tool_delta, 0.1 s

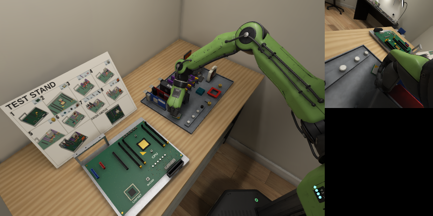R 67 721 548, 1 100 -2, -42 -2 -91, 0, tips 18 37 106, 19 53 108, 6 43 74, -10 40 66. Base. Camera 730, 0 78 63, 100 0 0

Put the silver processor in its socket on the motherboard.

R502505496500501500520t499486499i498520500m500500500r500500500
